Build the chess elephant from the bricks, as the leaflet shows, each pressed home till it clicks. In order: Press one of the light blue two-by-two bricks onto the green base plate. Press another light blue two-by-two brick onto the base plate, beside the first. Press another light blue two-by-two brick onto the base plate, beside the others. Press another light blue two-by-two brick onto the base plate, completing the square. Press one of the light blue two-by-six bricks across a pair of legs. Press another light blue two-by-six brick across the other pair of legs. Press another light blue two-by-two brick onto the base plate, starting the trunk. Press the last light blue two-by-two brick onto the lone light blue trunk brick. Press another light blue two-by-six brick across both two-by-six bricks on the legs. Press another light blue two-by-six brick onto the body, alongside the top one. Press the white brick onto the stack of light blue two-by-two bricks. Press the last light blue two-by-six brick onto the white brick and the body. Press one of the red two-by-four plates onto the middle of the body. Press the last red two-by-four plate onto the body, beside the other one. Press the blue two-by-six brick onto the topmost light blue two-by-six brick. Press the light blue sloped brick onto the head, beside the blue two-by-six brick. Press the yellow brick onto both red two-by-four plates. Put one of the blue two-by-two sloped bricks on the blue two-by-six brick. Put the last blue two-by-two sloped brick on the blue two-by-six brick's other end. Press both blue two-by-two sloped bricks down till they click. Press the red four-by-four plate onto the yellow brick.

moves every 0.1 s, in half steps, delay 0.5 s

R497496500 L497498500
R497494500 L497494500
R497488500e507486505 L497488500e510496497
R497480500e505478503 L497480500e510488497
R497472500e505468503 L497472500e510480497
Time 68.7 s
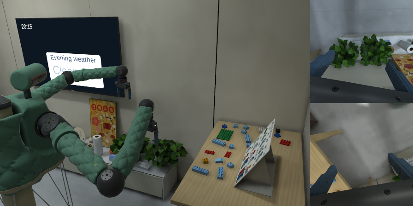C521 R483695596500600500425500566110e444680482 L433682753500600500425500566110e313645789

R497466500e505462503 L496466498e510474497
R497458500e507456505 L497458500e510466497
R497452500e507450505 L497452500e510460497
R497444500e507446505 L497446500e512456496
R496438501e509444505 L497440500e512452496
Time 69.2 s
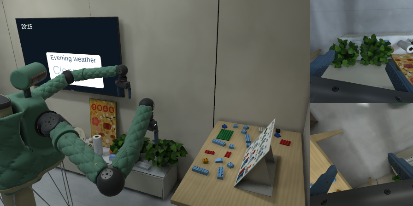C521 R483693596500600500425500566110e444677482 L433679754500600500425500566110e313642789

R496442501e508446507 L497444500e512454496
R497448500e507448505 L497448500e512456496
R497448500e507448505 L497450500e512458496
R497448500e507446505 L497448500e510458497
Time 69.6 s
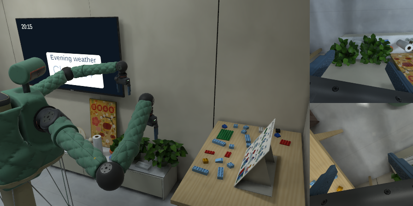C521 R483684596500600500425500566110e444668483 L433670753500600500425500566110e313632789

R497450500e507446505 L494450499e510458497
R497452500e505448503 L494452499e510460497
R497450500e507446505 L497450500e512458496
R497450500e507448505 L497450500e513458494
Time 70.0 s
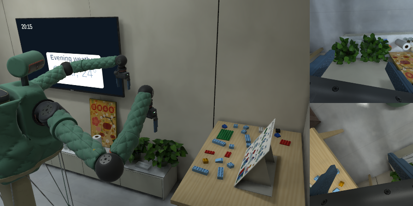C521 R483673596500600500425500566110e444658483 L433659753500600500425500566110e313622789

R497452500e507452505 L497452500e512460496
R494452499e507452505 L497454500e512460496
R496452501e507448505 L497454500e512460496
R497452500e507448505 L497452500e512462496
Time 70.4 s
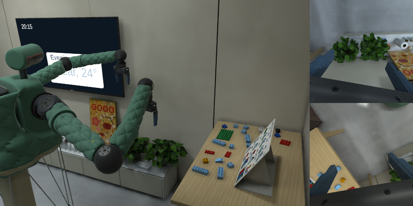C521 R483663596500600500425500566110e444648483 L433649753500600500425500566110e313612789

R497454500e507450505 L496454501e512462496
R497456500e507450505 L497456500e512462496
R496456498e507454505 L496458498e512464496
R497454500e507454505 L497456500e512464496
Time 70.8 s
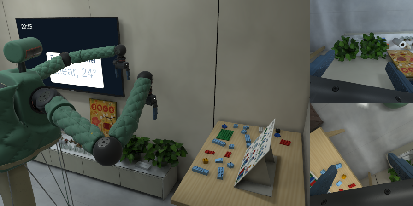C521 R483652596500600500425500566110e444638483 L433638753500600500425500566110e313602789

R496452501e508450507 L496452501e512462496
R496452501e507448505 L496452501e512460496
R494452499e507448505 L496452498e512460496
R496454498e507450505 L496454498e513462494
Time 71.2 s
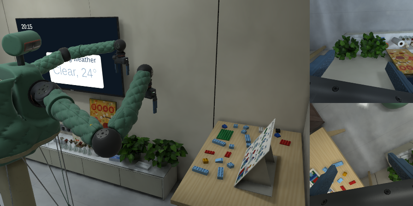C521 R483644596500600500425500566110e444629483 L433631753500600500425500566110e313594789

R497456500e508452507 L497456500e513464494
R497458500e508454507 L497458500e513466494
R497460500e508456507 L497462500e513468497
R497456500e508452507 L496456501e512464496
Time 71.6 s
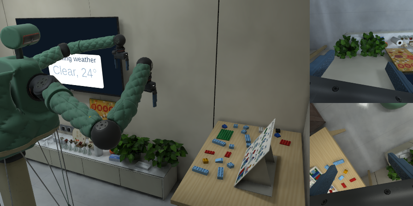C521 R483635596500600500425500566110e444620483 L433621754500600500425500566110e313584789

R496454501e508452507 L496456501e512464496
R494458499e507450505 L494458499e512464496
R496464498e505454503 L496466498e515468496
R497472500e505460503 L497472500e515474496
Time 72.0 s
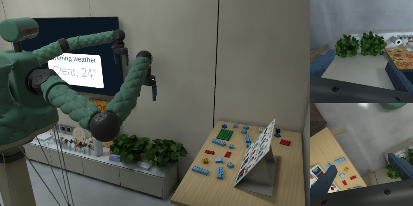C521 R483626596500600500425500566110e444612483 L433613753500600500425500566110e313576789

R496480501e507470505 L497480500e516484495
hold
R497494500
hold
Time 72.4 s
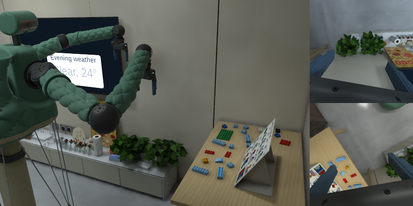C521 R483618596500600500425500566110e444603482 L433605754500600500425500566110e312568789

hold
hold
hold
B501500498
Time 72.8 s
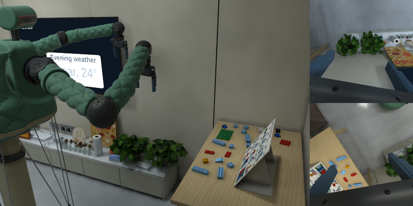C521 R483616596500600500425500566110e444600482 L433602754500600500425500566110e313565789

B503500495
B506500492
B508500490
B510500487
B512500484
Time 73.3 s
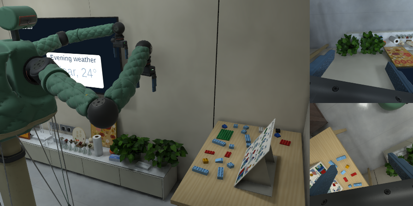C521 R483615596500600500425500566110e444600482 L433602753500600500425500566110e313565789

B514500481
B516500477
B518500475
B520500472
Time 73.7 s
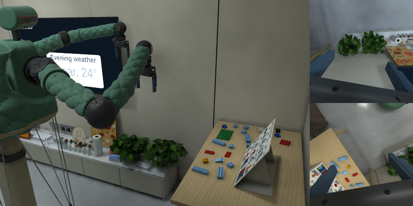C521 R485615593500600500427500568110e442600480 L439602752500600500426500568110e321565791

B522500470
B524500467
B526500465
B528500462
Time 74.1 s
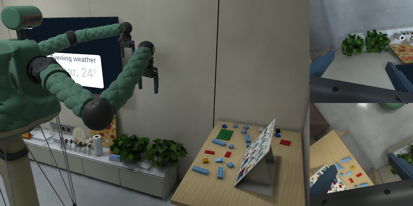C521 R487615586500600500431500572110e438600476 L451602748500600500431500572110e336565794

B528500461
B530500458
B532499456
B533499455
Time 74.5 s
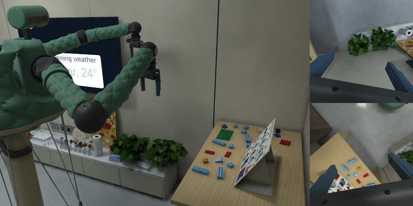C521 R491615576500600500438500578110e431600471 L469602741500600500437500578110e360565797

B535499451
B536500451
B537500450
B537499448
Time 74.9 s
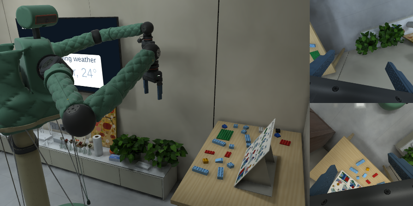C521 R494615563500600500447500585110e422600465 L492602729500600500447500585110e390565797

B538499446
B538499447
B540499446
B541499444
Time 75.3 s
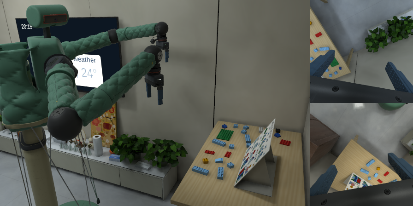C521 R496615547500600500460500592110e410600460 L517602711500600500460500591110e427565793

B540499445
B540499444
B541499443
B542499443
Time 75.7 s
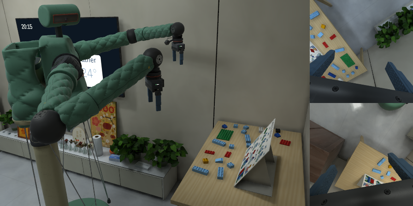C521 R494615528500600500475500597110e396600456 L541602687500600500475500597110e466565782

B541499444
B541499443
B540499444
B539499446
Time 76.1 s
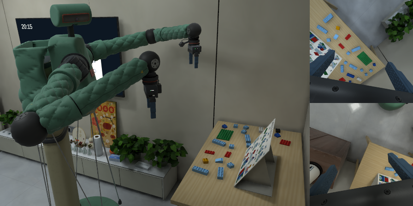C521 R490615509500600500491500600110e381600454 L562602658500600500491500600110e504565764

B540498445
B539499446
B539499446
B538499448
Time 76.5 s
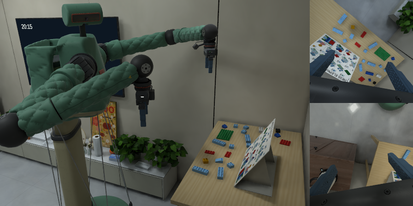C521 R483615491500600500508500600110e366600455 L579602626500600500507500600110e538565741

B537499450
B535499452
B534499453
B532500455
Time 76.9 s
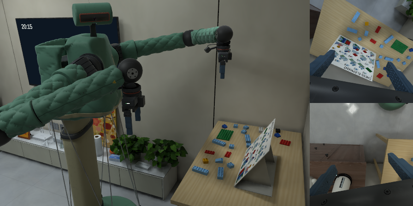C521 R472615475500600500524500597110e352600458 L589602593500600500523500597110e568565713

B532500456
B530500459
B528500461
B527499462
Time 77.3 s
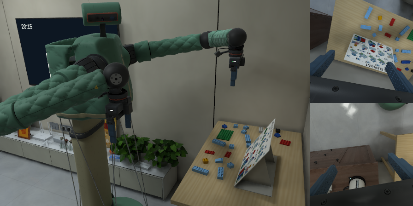C521 R462615462500600500537500593110e340600463 L594602562500600500537500593110e590565684

R498496504 L498496504 B525499465
B523500468
B522500470
B520500472
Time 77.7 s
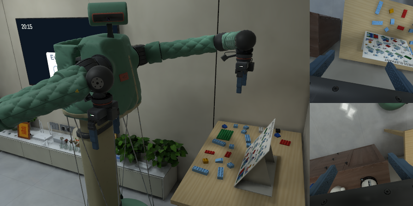C521 R451615452500600500549500587110e330600468 L595602535500600500549500587110e606565657

B518500476
B516500479
B513500481
B511500484
